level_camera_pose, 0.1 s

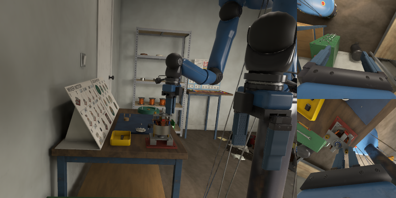R 111 189 842, 0 100 0, 57 0 82, 17. L 219 149 355, 0 100 0, 7 0 -100, 94. Base. Camera 350, 1 16 99, 100 -6 0
R528547460500600500557500582017 L555537339500600500507500400094 B500500500

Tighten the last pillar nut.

R528547460500600500522500597000
